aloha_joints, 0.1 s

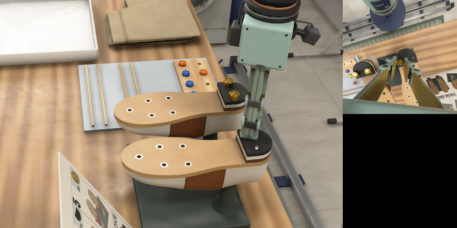R joints -4 4 131 0 44 -151, 484 33 1074, 0 0 -100, 41 91 0, 22. Torso joints 45. Base. Camera 818 810 1737, -17 -77 -62, -98 18 5
[-0.073, 0.075, 2.292, -0.002, 0.774, -2.640, 0.13, 0.045, 0.000, 0.000, 0.000]

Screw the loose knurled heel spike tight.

[-0.074, 0.076, 2.292, -0.002, 0.774, -2.642, 0.06, 0.045, 0.000, 0.000, 0.000]
